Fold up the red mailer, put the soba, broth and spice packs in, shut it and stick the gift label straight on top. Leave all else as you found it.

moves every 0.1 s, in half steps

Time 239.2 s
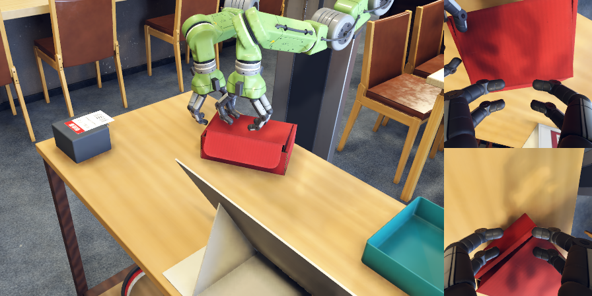C534 R499649515518598500583485554041t519471631i518528631m482532632r482461635e519590586 L518635481500600500588500452041t519529631i518472630m482472630r482529631e577585529

Rr500511496
Rm500495501 Li500500501
Li500501500
Rm500495500r500504499 Li500501500
Rm500494500 L500500500
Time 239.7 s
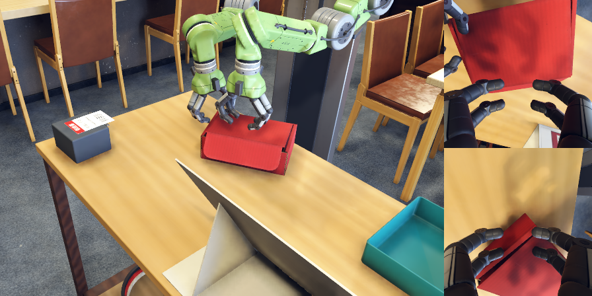C534 R499649515517599501583485553041t519471631i518528631m482531633r482468632e519590586 L518635481500600500588500452041t519529631i518472631m482472630r482529631e577585529

Rm500494499r500505498 L500502500
Rm500494499r500505498
Rm500494499r500506498 L500500500
Rm500494499
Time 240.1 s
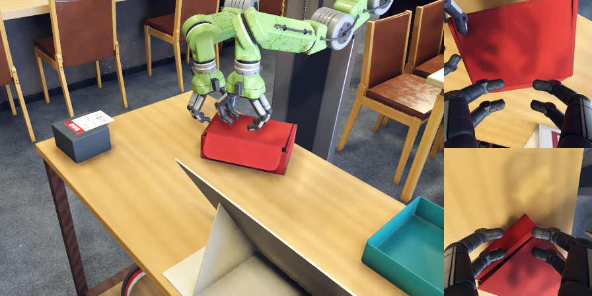C534 R499649515517599501583485553041t519471631i518528631m482529631r482471631e519590586 L518635481500600500588500452041t519529631i518472631m482472630r482529631e577585529

hold
Rm500495499
R503498505503504501500
R504492507502508504500r500504499
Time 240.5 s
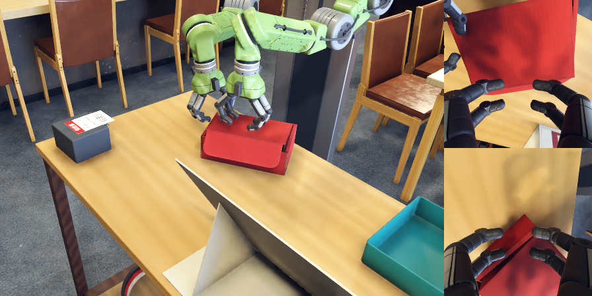C534 R499649516517599501585485551041t519471631i518528631m482526630r482473630e519590586 L518635481500600500588500452041t519529631i518472631m482472630r482529631e577585529

R504486509493514504500m500498500
R505482506482522504500m500500501r500499500
R504478500475528503500
R502476490472530502500m500502501r500497501 L504496503500498500500
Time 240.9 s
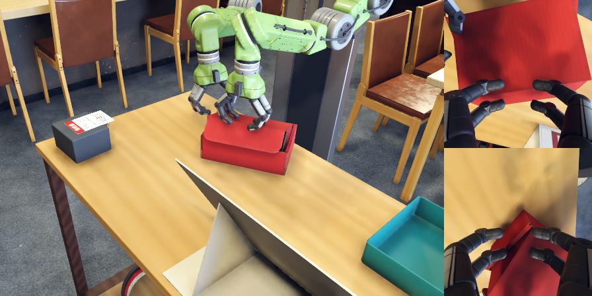C534 R500645516514598488591492540041t519471631i518528631m482525631r482474630e522592594 L518635481500600500588500452041t519529630i518472631m482472630r482529631e577585529

R503478483474530502500m500503500 L504486503498484501500
R503486483477526502500 L503474501498470501500t499500500
R504492489485516501500 L502466499498464501500
R503496496 L497464495496466502500
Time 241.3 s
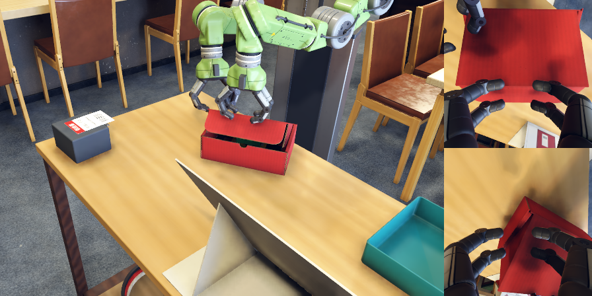C534 R500642512509595471597498524041t519471631i518528631m482528631r482472631e525595600 L518630481500600499595500469041t518529630i518472631m482472630r482529631e577584529

R500498500 L476464478493480504500
L452466461490496503500
L435478458488508503500
L431496467487512504500
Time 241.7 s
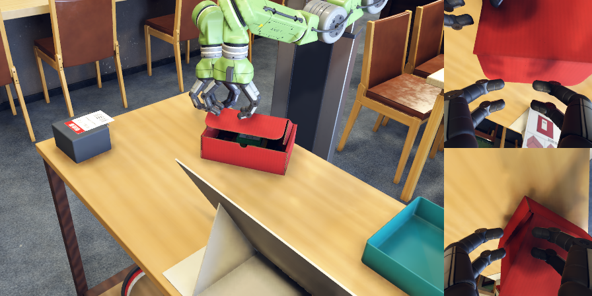C534 R500642512509595471597498523041t519471631i518528631m482528630r482472631e525595600 L507624473498600492597500474041t518529630i518472631m482472630r482529631e570579524

L446516484488512503500
L466528499492508502500
L486524507495504503500
hold
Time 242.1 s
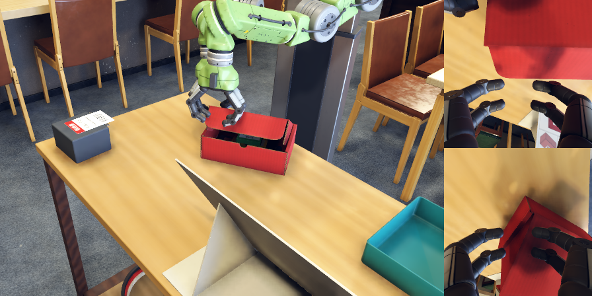C534 R500642512509595471597498524041t519471631i518528631m482529631r482472631e525595600 L500629472496599487595499470041t518529630i518472631m482472630r482529631e565578524

hold
hold
hold
hold
L507528505
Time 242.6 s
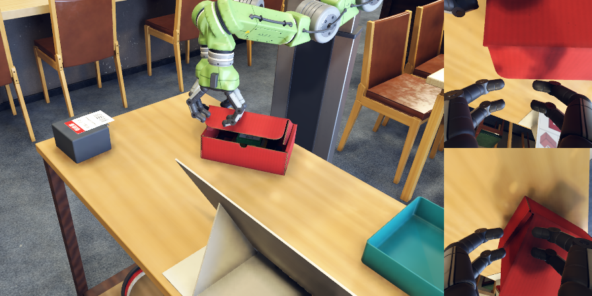C534 R500642512509595471597498524041t519471631i518528631m482528630r482472631e525595600 L500629472496599487595500470041t518529630i518472631m482472630r482529631e565579524

L511552513
L514552520
L511532526
L511524528502500499500
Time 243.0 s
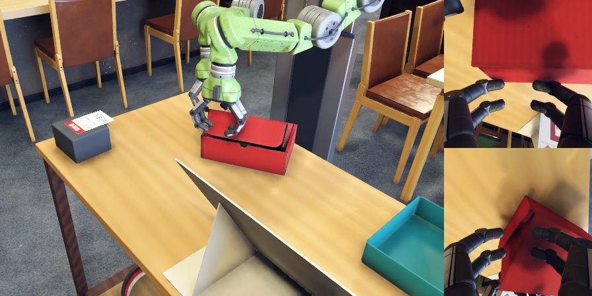C534 R500642512509595471597498524041t519471631i518528631m482528630r482472631e525595600 L502638476496599487595500470041t518529630i518472631m482472630r482529631e568584527

L511518526i500499500
L509514522502500499500
L507508519
L505502511t501500500
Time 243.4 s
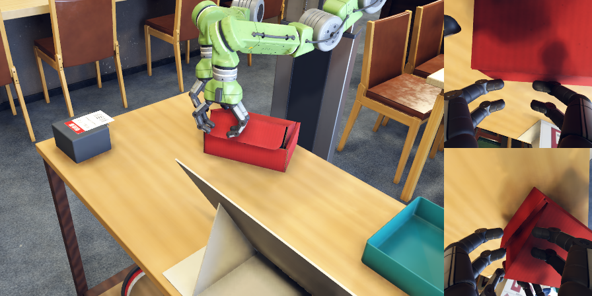C534 R500642512509595471597498524041t519471631i518528631m482528630r482472631e525595600 L503641480497599488595500470041t518529630i518471631m482472630r482529631e570587530

hold
hold
Lt500500501
R504498503
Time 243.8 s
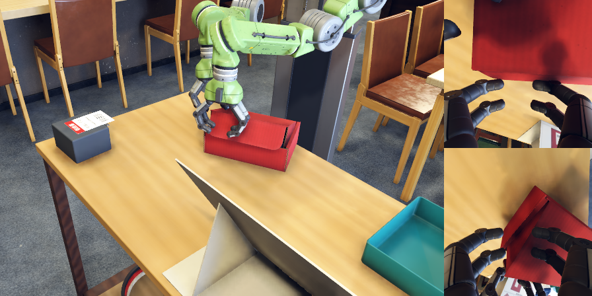C534 R500642512509595471597498524041t519471631i518528631m482528630r482472631e525595600 L504641481497599488595500470041t519528630i518471631m482472630r482529631e571587530

R515490517503506501500
R529482537504514500500
R541486547509524500500
R546498544512530501500
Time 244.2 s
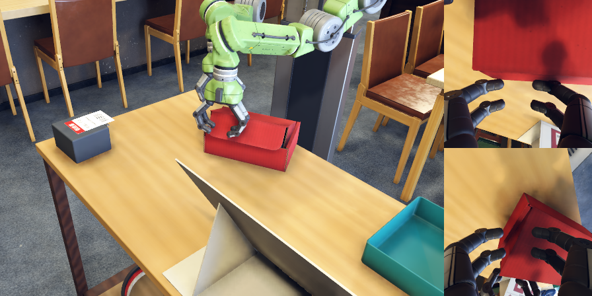C534 R505640519506596473599497513041t519471631i518528631m482528630r482472631e528595606 L504641481497599488595500470041t518528631i518471631m482472630r482529631e570587530

R549506541513532500500
R548508539513532500500
R548506539513532500500e502490526 Lt500500499
R548506539513532500500
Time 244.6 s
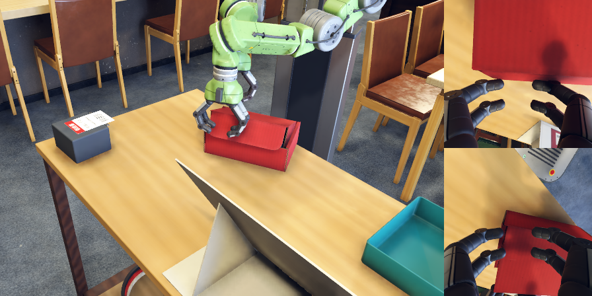C534 R515641527500598482599498489041t519471631i518528631m482528631r482472631e529594613 L504642481497599488595499470041t518528631i518471631m482472630r482529631e570586530

R549510541513532498500
R551518540513532498500
R547536524511524499500
R541556502506514499500
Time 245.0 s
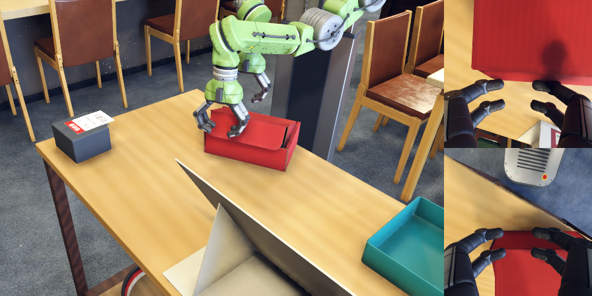C534 R525646535497599490595500467041t519471631i518528631m482528631r482472631e528594617 L504641481497599488595500470041t518528630i518471631m482472630r482529631e570586530

R526560485 Lt500501501
R510548475
R503528479
hold
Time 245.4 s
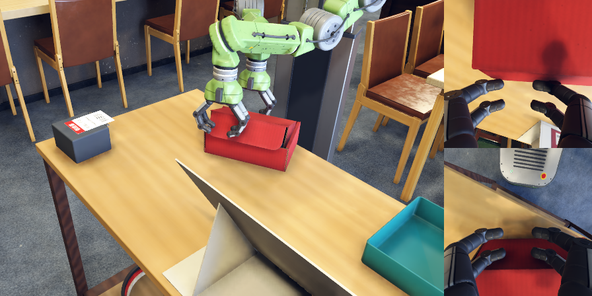C534 R528656531497600492594500465041t519471631i518528631m482528631r482472631e528597613 L504642481497599488595500470042t518529631i518471631m482472630r482529631e570586530

hold
hold
hold
hold
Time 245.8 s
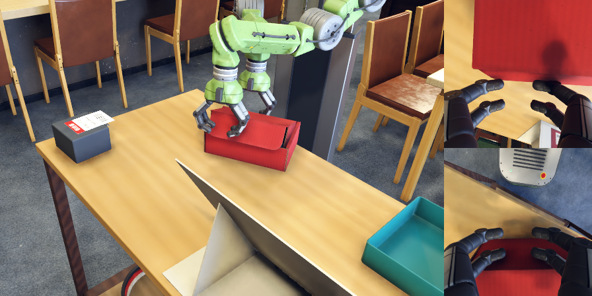C534 R528656531497600492594500465041t519471631i518528631m482528631r482472631e528597613 L504641481497599488595500470042t518529631i518471631m482472630r482529631e571586530

Re499502498 Le499490498
hold
hold
Le499470498
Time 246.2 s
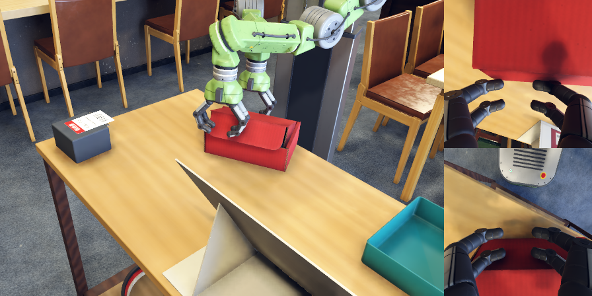C534 R528656530497600492594500465041t519471631i518528631m482528631r482472631e528598613 L504641481497599488595500470042t518529631i518471631m482472630r482529631e571585530

Lt500500501
L501498502500502500500
R500500496 L501498506500506500500
R498500492 L500496509501510502500
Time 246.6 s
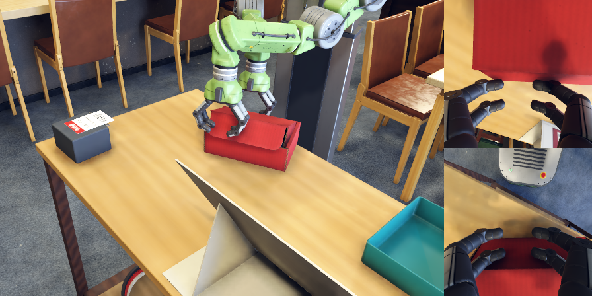C534 R528656530497600491594500465041t519471631i518528631m482528631r482472631e528598612 L504641481496599488594499467042t518529631i518471631m482472630r482529631e570585530

R498500492500502500500 L500494509501508502500t500499499
R498498492500504500500 L499490507500506500500
R498498487500506500500 L495488509500506500500
R496498482500506500500 L492488506500506500500i500501500
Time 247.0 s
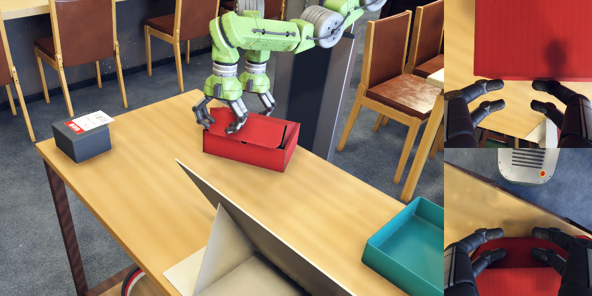C534 R527656528497600492593499462041t519471631i518528631m482528631r482472631e528598610 L503639483495599489592500462041t518528631i518471630m482472630r482529631e571585531

R496498478500508500500 L490492503500508500500t500501500
R495498476500510500500 L487494502500510500500
R494498474500510500500 L487496500500510500500
R494498474500510500500 L488498499500510500500
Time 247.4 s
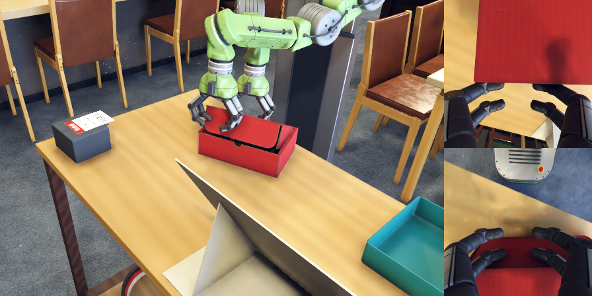C534 R526656523497600493590499456041t519471631i518528631m482528631r482472631e528598606 L499638482495599489590500456041t518529630i518472630m482472630r482529631e568583530

R495498476498510501500 L490500498500510500500
R494498478498508501500r500499500 L492502497500508500500
R497498481 L490502503500506500500
R499496485500504500500 L493502508500506500500
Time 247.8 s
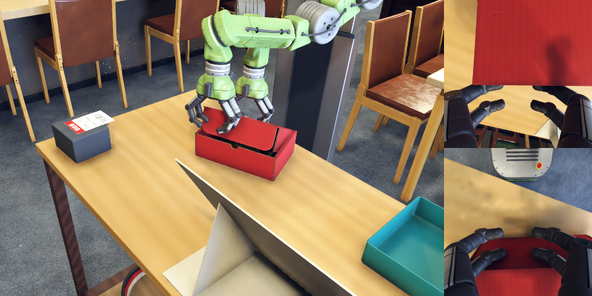C534 R525657521497600492588499452042t519471631i518528631m482529630r482471630e528598602 L498638480495599490588500452042t518528630i518471630m482472630r482529631e567581528

hold
R503498501500500500500 L503500501500500500500
R503498501
hold
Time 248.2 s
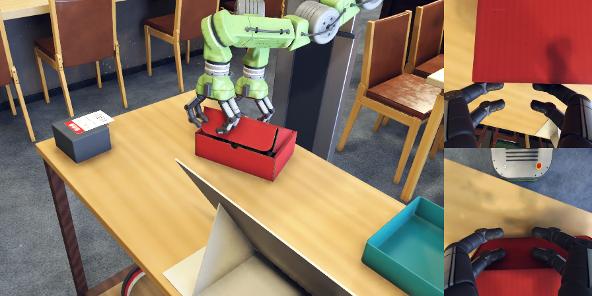C534 R525657521497600493588499452042t519471631i518528631m482529631r482471630e528599603 L498638480495599490588500452042t518529630i518471630m482472630r482529631e566581528

Rm500498500r500501500 Li500502501
hold
R500500500499500498500
R498500501492500488500 Lt500500501i500502500
R498500501486500480500 L504502505
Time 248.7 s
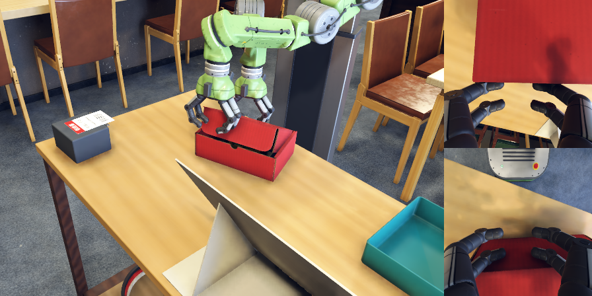C534 R525657521502599489588493452042t519471631i518528631m482529631r482472630e528599604 L498638480494599490588500452041t518529631i518471631m482472630r482529631e566581528

R497500499485500478500 L504504507504502498500i500502499
R499500498488498479500 L504504509507502496500
Rr500499501 L507504510507502496500
L510504511507502496500
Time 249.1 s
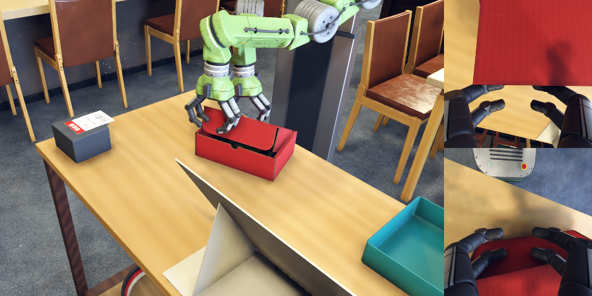C534 R525657521513598483586480454041t519471631i518528631m482528631r482472630e528600608 L498638481496600494587500452041t518529631i518472631m482472630r482529631e566580527

L510504511507502496500t500500499
L507506510505500496500
L506506508
R498500496499500498500 L505504506502500499500
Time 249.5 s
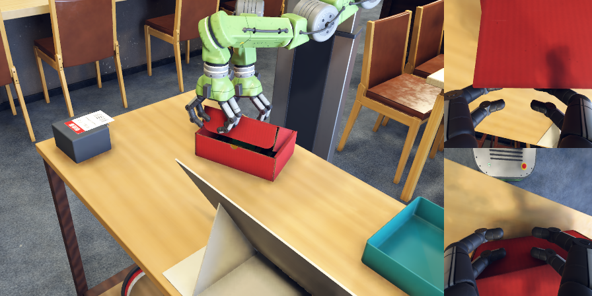C534 R525657521513598483586480454041t519471631i518528631m482528631r482472631e528600608 L499638482498600496588500452041t518529630i518472630m482472630r482529631e565579526

hold
Rm500500499
Rr500498501 L504508505t501499500
L503516501504500498500i500501500
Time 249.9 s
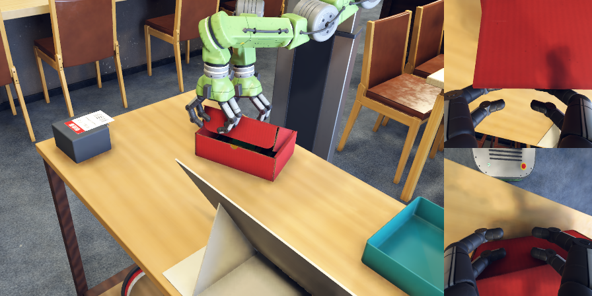C534 R525657520514597482586480454041t519471631i518528631m482528630r482472631e528600608 L499639482498600497588500452041t519529630i518472630m482472630r482529631e565579526

L501524497506500495500i500500501
L500526496508500494500
Rm500501500 L500526496509500496500t500499501
R499498498 L498528496507500496500t500500501
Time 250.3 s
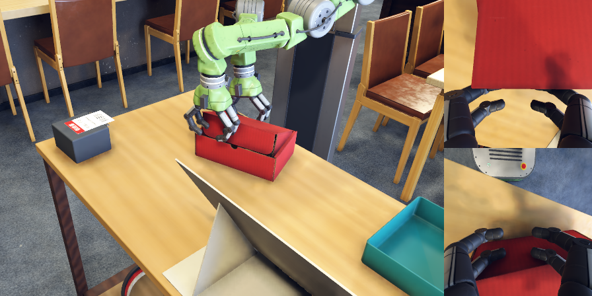C534 R525657520514598482586480454041t519471631i518528631m482528630r482472631e528600608 L498643481502600503587500451040t519528630i518472631m482472630r482529631e561575522

L499526498507500496500
L502520499505500497500i500500499
L501512497
L498496487497500504500t499500500
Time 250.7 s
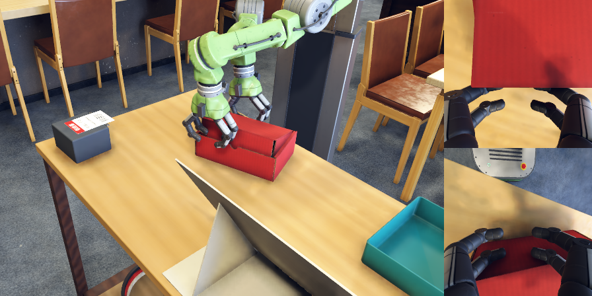C534 R525657521514598482586480454041t519471631i518528631m482528630r482472631e528600608 L497647479504600506587499451040t519528631i518472630m482472630r482529631e557571519

L501476479492500506500
L519452480488500508500
Rm500500501 L541438489487500506500
Rr500500499 L562448508491500504500
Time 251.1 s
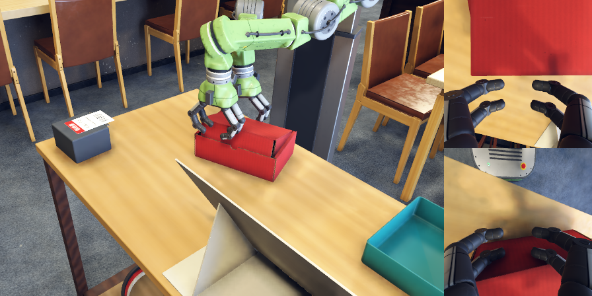C534 R525657520514597482586479454041t519471631i518528631m482528631r482471631e528600608 L502637476499600498587500451040t518528631i518472630m482472630r482529631e564576522

L570468526
Rr500501499 L572490534503498496500
L563500534505498496500
L537504522
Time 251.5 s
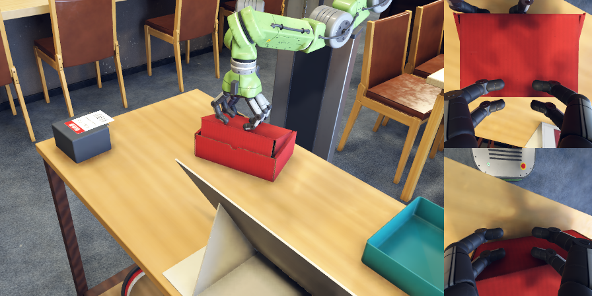C534 R525657520514597482586479454041t519471631i518528631m482529631r482471630e528600607 L516635482499600499588500452040t518528631i518472630m482472630r482529631e576584529

Rm500500499 L512502507
hold
hold
R486484520504504498500 L504520503
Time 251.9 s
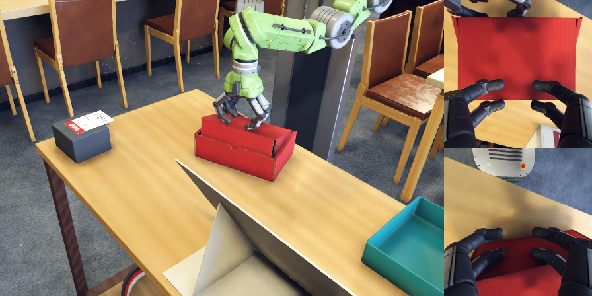C534 R525657520514597483586479454041t519471631i518528631m482529630r482471630e528600607 L516635482500600499588500452040t518528631i518472630m482472630r482529631e577584529

R465470542510508497500 L505542506500498500500
R438462550517514494500 L505552506
R414456547522518494500 L504548505
R399456534522526496500 L504542503
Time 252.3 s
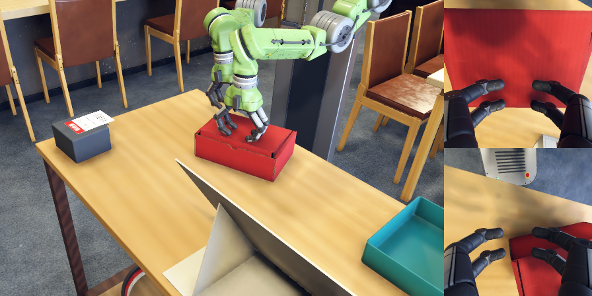C534 R510648530517598492579482442041t519471631i518528631m482529630r482471630e528597607 L517646483500600500588500452040t518528631i518472630m482472630r482528630e578588530

R393458519521532497500 L503532501
R391460500520542499500 L503518501
R389464483519548502500 L503500501
R389466474518552505500 L511470499501500502500i500500501
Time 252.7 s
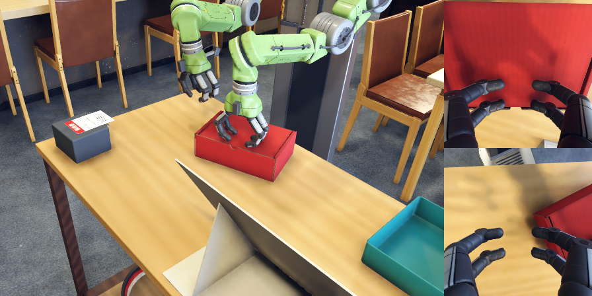C534 R486641529517599500557490418041t519471631i518528631m482529630r482471630e520592595 L518648483500600500588500453040t518528631i518472630m482472630r482529631e578589531

R388468472516554506500 L525446497502500504500
R390470471511556508500 L555456498504500507500
R390476471507558510500 L582478500508500512500
R395484471502560513500 L599496503510500515500
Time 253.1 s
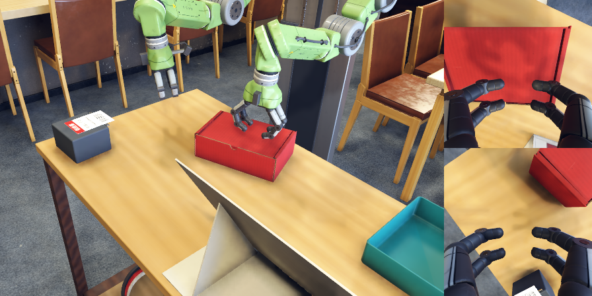C534 R462636523513599502518499402041t519471631i518528631m482529630r482471630e506587581 L530641483493600503588508453040t518528631i518472631m482472630r482529631e587591533

R399492471498560514500 L601502502511500517500
R403496470496560515500 L599506503511500517500
R404498471494560516500 L595506503510500515500
R406500472491560518500 L579504502508500512500
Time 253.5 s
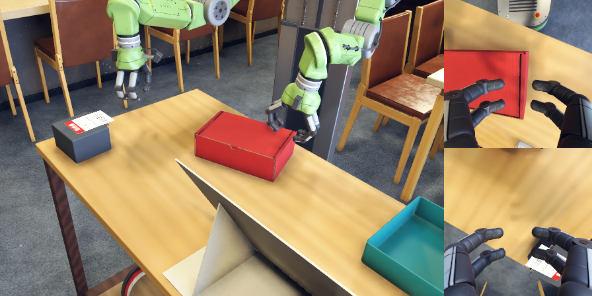C534 R440635516503600496474497403041t519471631i518528631m482529630r482471630e494586573 L550642483480598510586522454040t518528631i518472631m482472630r482529631e602595540

R412504474486560518500 L559504502506500508500
R423508475482558518500 L534502501504500505500
R432510480478554519500
R442510482476550519500
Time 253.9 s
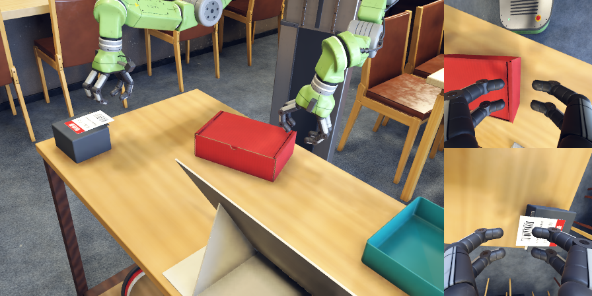C534 R423637511487598487439482423041t519471631i518528631m482529630r482471630e488585571 L555643483477597512585526454040t518528631i518472631m482472630r482529631e606596543

R452510483478544515500
R471506490487526509500
R492502497
hold
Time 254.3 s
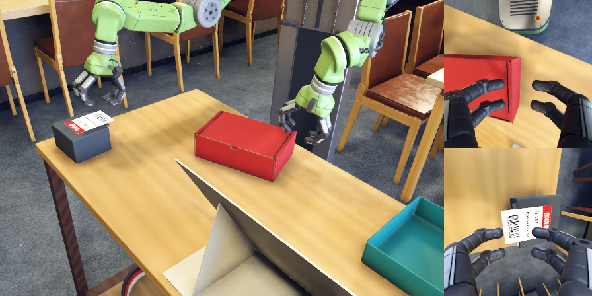C534 R417639509480596482428473436041t519471631i518528631m482529630r482471630e488586571 L555643483477597512585526454040t518528631i518472631m482472630r482529631e606596543

R504498500499500503500
hold
hold
R511524504500496500500
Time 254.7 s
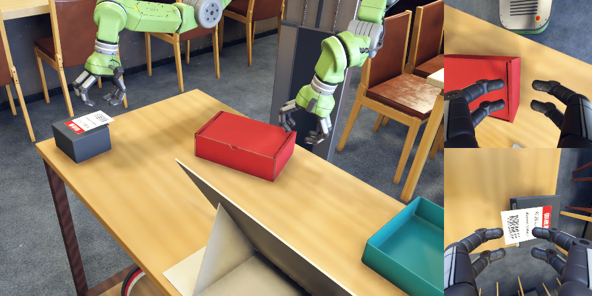C534 R418639509479596481429472436041t519471631i518528631m482529630r482471630e488587571 L555643483477597512585526454040t518528631i518472631m482472630r482529631e606596543

R515548504500492500500
R513552505
R508538503498498501500
R505526502
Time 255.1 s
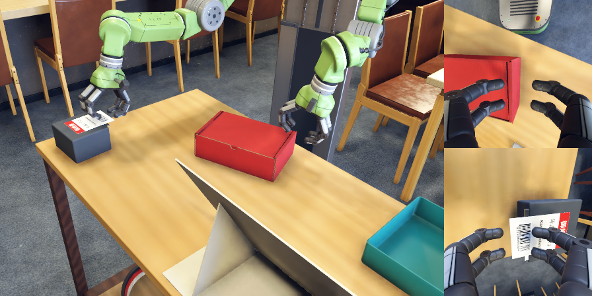C534 R420649509480596481431473433041t519471631i518528631m482529630r482471630e490590573 L555643483477597512585526454040t518528631i518472631m482472630r482529631e606596543

R499512498
R491502491
R484498486
R480496483
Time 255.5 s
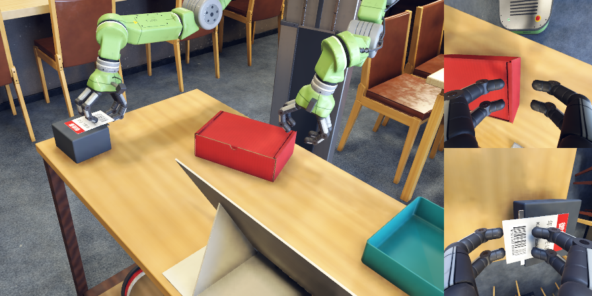C534 R417650507480596481431472433041t519471631i518528631m482529630r482471630e488588571 L555643483477597512585526454040t518528631i518472631m482472630r482529631e606596543

R483496484
R490496489
hold
L504498503
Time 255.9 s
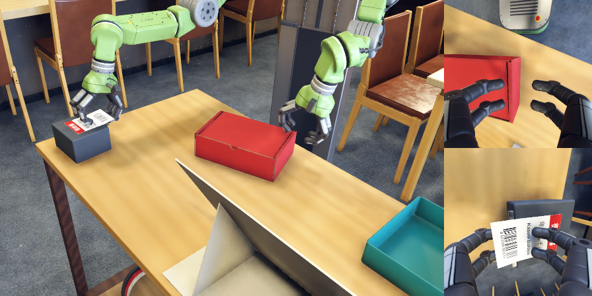C534 R415650505480596481431472433041t519471631i518528631m482529630r482471630e485585569 L555643483477597512585526454040t518528631i518472631m482472630r482529631e606596543

hold
hold
hold
R503496501t500505500i500495500m500495500r500505500
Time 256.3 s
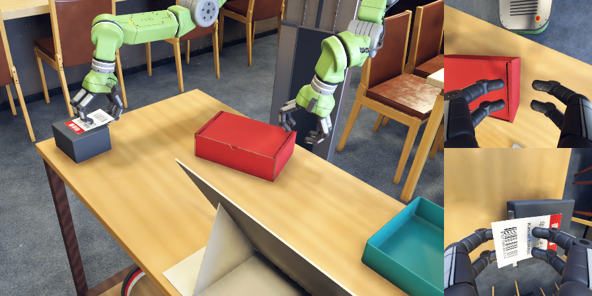C534 R415650505480596481431472433041t519471631i518528631m482528630r482471630e486585569 L556643483477597512585526454040t518528631i518472631m482472630r482529631e606596543

R504492503
R504486505i500495500r500505500
R504486505t500503500i500495500m500495500r500505500
R504488503i500495500m500495500r500505500
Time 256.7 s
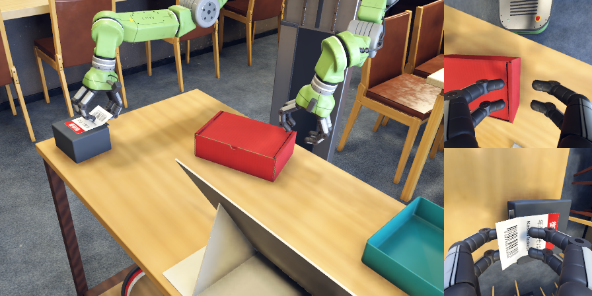C534 R416648505480596480431472433029t519477631i518522631m482522630r482478630e486586569 L556643483477597512585526454040t518528631i518472631m482472630r482529631e606596543

R501488502t500502500i500495500r500505500
R501490502t500503500i500495500m500495500r500505500
Rt500504500i500495500m500496500r500505500
R504496503t500504500i500495500m500496500r500505500
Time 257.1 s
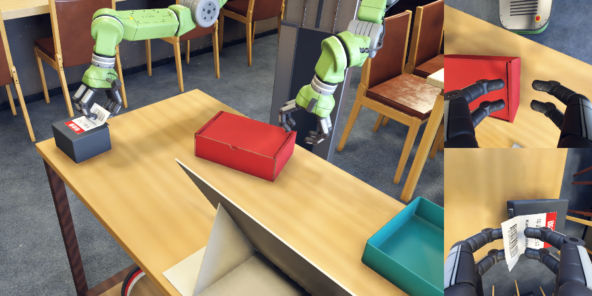C534 R416647506480596481431472433020t519480631i518516631m482517630r482484630e486586569 L556643483477597512585526454040t518528631i518472631m482472630r482529631e606596543

R506496504t500504500i500495500m500495500r500505500
R507498505t500504500i500495500r500505500
R507500505t500504500i500495500m500496500r500505500
R507500505t500504500i500495500m500495500r500505500
